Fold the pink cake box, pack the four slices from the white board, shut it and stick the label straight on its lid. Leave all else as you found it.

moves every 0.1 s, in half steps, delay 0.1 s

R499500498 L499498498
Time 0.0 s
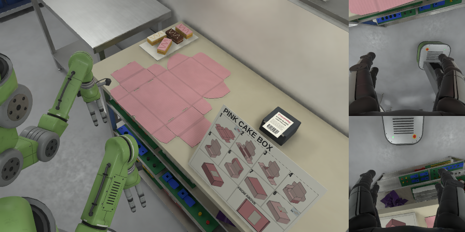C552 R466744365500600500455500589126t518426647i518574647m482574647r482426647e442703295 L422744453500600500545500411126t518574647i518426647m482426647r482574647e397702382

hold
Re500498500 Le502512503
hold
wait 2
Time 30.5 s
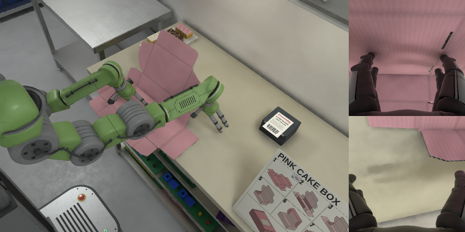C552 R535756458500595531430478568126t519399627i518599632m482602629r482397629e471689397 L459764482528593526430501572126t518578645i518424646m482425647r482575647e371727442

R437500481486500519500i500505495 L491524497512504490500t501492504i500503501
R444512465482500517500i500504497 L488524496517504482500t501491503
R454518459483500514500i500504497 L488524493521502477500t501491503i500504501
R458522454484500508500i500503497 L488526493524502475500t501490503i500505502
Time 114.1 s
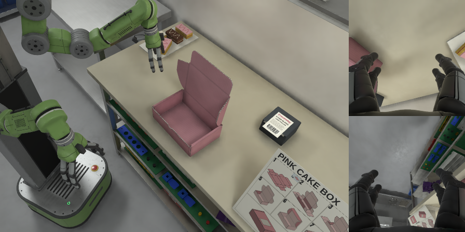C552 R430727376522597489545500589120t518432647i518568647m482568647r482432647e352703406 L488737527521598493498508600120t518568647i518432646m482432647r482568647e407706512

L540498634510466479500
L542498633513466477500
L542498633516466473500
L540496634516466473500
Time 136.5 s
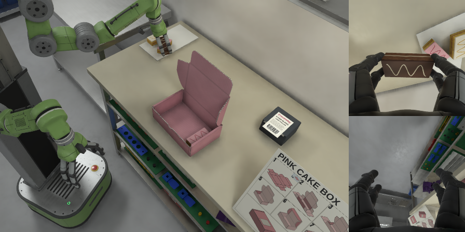C552 R430727376522597489545500589120t518432647i518568647m482568647r482432647e352703406 L490736540523597506481498598095t519557647i518446647m482446647r482557646e407703512

L465498370499538503500
L467500371497538502500
L472500370497538502500
L482500368498538501500
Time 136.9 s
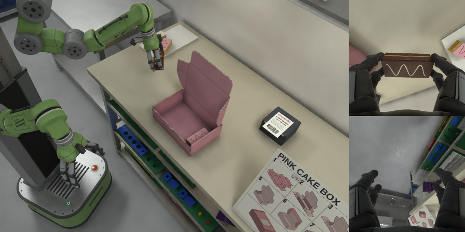C552 R430727376522597489545500589120t518432647i518568647m482568647r482432647e352703406 L484736513523597501507498600095t519557647i518446647m482446647r482557646e398704504

L493500366498538501500
L511502368498538501500
L529500373498540501500
L546500377498540501500
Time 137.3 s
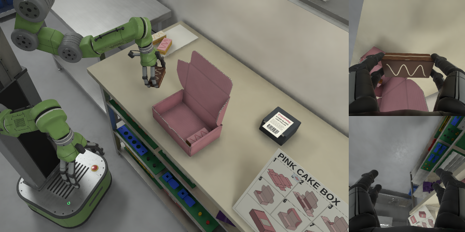C552 R429727376522597489545500589120t518432647i518568647m482568647r482432647e352703406 L486736487522597495533497594095t519557647i518446647m482446647r482557646e401703499

L557500379499540498500
L564498383499538498500
L569498387499538498500
L572496388501538502500
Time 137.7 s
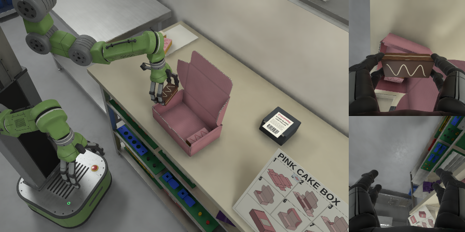C552 R430727376522597489545500589120t518432647i518568647m482568647r482432647e352703406 L499736463519598490557497582095t519557647i518446647m482446647r482557646e417699490

L573498389502538503500
L570496396503534508500
L565498402504532509500
L545494427502524506500
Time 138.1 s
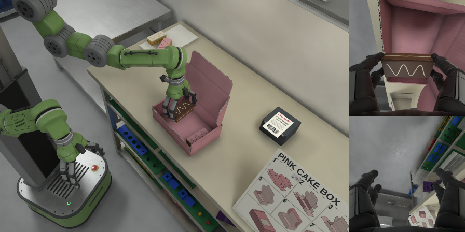C552 R430727376522597489545500589120t518432647i518568647m482568647r482432647e352703407 L514737442510599489576500565095t519557647i518446647m482446647r482557646e437687478

L520494465501512502500
hold
hold
L497498502498500497500
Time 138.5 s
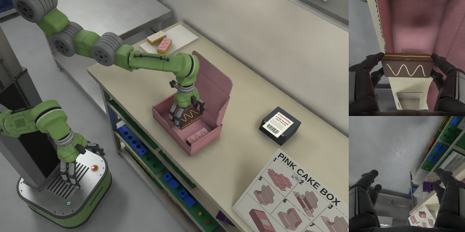C552 R430727376522597489545500589120t518432647i518568647m482568647r482432647e352703407 L517736438508599489579500561095t519557647i518446647m482446647r482557646e441683475

hold
L504506502
L518528512
L528552520
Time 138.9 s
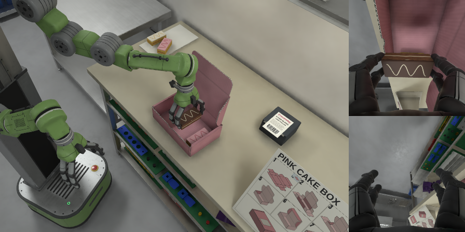C552 R430727376522597489545500589120t518432647i518568647m482568647r482432647e352703407 L518738439509599489579500561095t519557647i518446647m482446647r482557646e441684475

L518568517
L505574508
L498574504
L497566499
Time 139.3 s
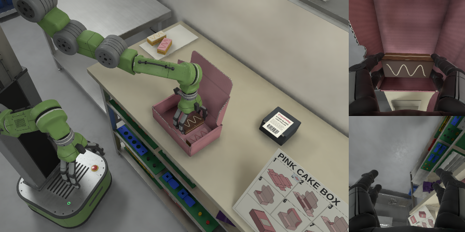C552 R430727376522597489545500589120t518432647i518568647m482568647r482432647e352703407 L521754441508599489579500561095t519557647i518446647m482446647r482557646e444688476

L497552499
L497536499
L497518499
hold
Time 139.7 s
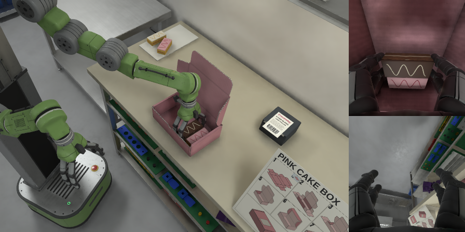C552 R430727376522597489545500589120t518432647i518568647m482568647r482432647e352703407 L521762440509599489579500561095t519557647i518446647m482446647r482557646e444691476

hold
L497496502
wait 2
L495498503
hold
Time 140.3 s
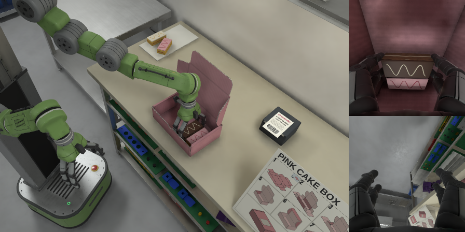C552 R430727376522597489545500589120t518432647i518568647m482568647r482432647e352703407 L521762441509599489579500561095t519557647i518446647m482446647r482557646e444691476

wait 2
Lt500494500i500508500m500510500r500490501
Lt500498500i500502500m500503500r500497500
Lt500501500i500499500m500499500r500501500
Lt500502500i500499500m500499500r500502500
Lt500502500i500498500m500498500r500502500
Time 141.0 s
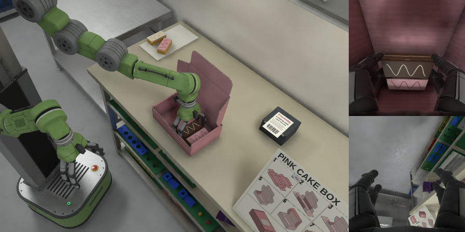C552 R430727376522597489545500589120t518432647i518568647m482568647r482432647e352703407 L521762441509599489579500561099t519559647i518444647m482444646r482559646e443691476

Lt500502500i500498500m500498500r500502500
Lt500505500i500493500m500493500r500505500
Lt500505500i500492500m500492500r500505500
Lm500494500
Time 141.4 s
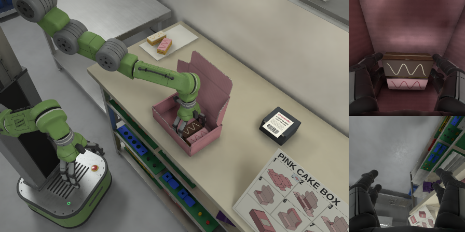C552 R430727376522597489545500589120t518432647i518568647m482568647r482432647e352703407 L521762441509599489579500561109t519564647i518439647m482438647r482563646e443691476

hold
hold
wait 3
L497488502
L497456502
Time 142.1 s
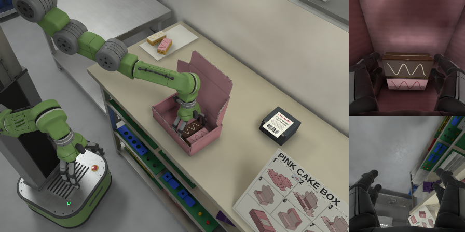C552 R430727376522597489545500589120t518432647i518568647m482568647r482432647e352703407 L521761441509599489579500561113t519565647i518436647m482436647r482564646e443691476

L497422499
L493402497
L484404498
L464416504499500498500
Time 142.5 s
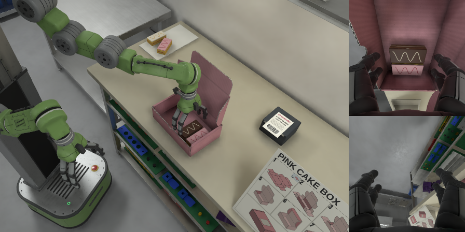C552 R430727376522597489545500589120t518432647i518568647m482568647r482432647e352703407 L520744441510599488579499561113t519565647i518436647m482436647r482564646e442686476

L442438521497500495500
L429466559496500491500
L422488592495500489500
L419498613496500491500
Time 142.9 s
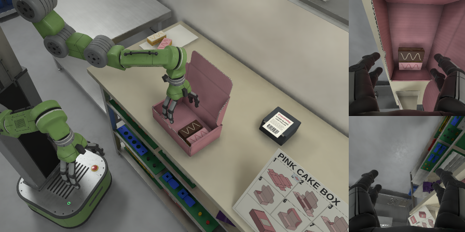C552 R430727376522597489545500589120t518432647i518568647m482568647r482432647e352703407 L508736451517598486579495562113t519565647i518436647m482436647r482564646e426695485

L416500620
L419500620502500499500
L421502619
L426502621502500499500
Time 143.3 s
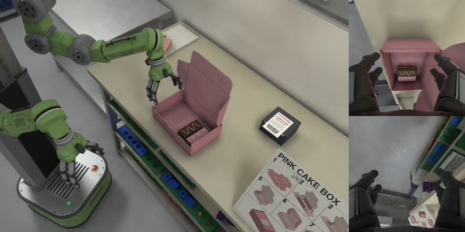C552 R429727376522597489545500589120t518432647i518568647m482568647r482432647e352703406 L491736475521597485578493562113t519565647i518436647m482436647r482564646e407703497

L434500625
L455500632503500498500
L480500640503498498500
L490502645505498497500
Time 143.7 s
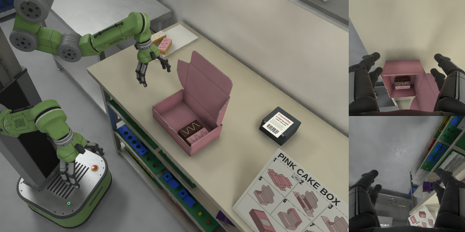C552 R429727376522597489545500589120t518432647i518568647m482568647r482432647e352703406 L482736502523596486578490562113t519565647i518436647m482436647r482564646e397705504

L492500644505500497500
L489500644507500496500
L488500645508498495500
L488500645508498495500
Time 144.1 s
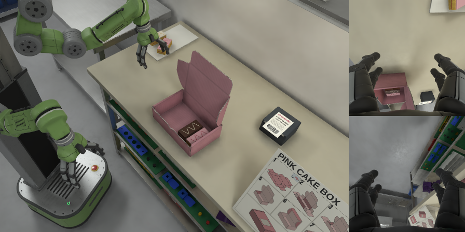C552 R430727376522597489545500589120t518432647i518568647m482568647r482432647e352703406 L481736531526596489577486562113t519565647i518436647m482436647r482564646e398706510

L493498646509498496500
L495498645508500497500
L496498644508500497500
L498498645504498502500
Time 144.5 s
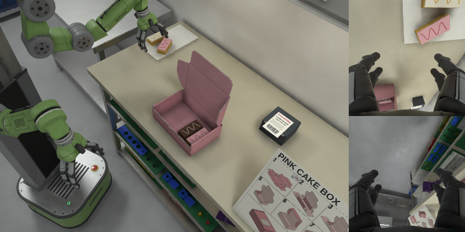C552 R430727376522597489545500589120t518432647i518568647m482568647r482432647e352703406 L480736560528596493577482561113t519565647i518436647m482436647r482564646e404704522

L498498645500498507500
L498498635491498515500
L499498625485500522500
L498496599487500520500
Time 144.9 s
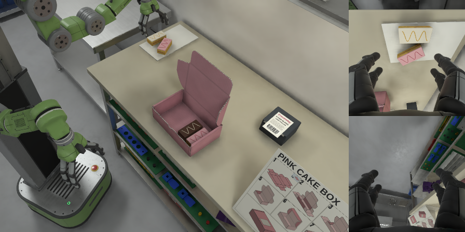C552 R430727376522597489545500589120t518432647i518568647m482568647r482432647e352703406 L479737588518597486578495562113t519565647i518436647m482436647r482564646e416693542

L496494553
Le509500513
hold
hold
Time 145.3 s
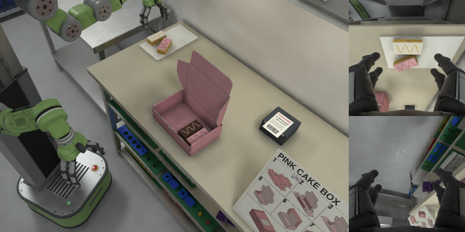C552 R430727376522597489545500589120t518432647i518568647m482568647r482432647e352703406 L479736595513598483578500562113t519565647i518436647m482436647r482564646e419688548

hold
hold
hold
L500500500
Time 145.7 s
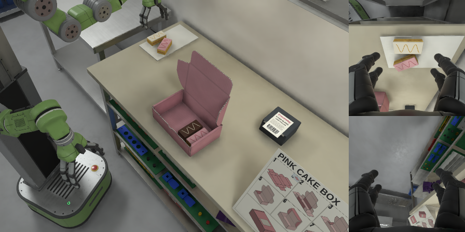C552 R430727376522597489545500589120t518432647i518568647m482568647r482432647e352703406 L479736595513598484578500562113t519565647i518436647m482436647r482564646e419689548

L499500498500500500500
L499498498
hold
hold
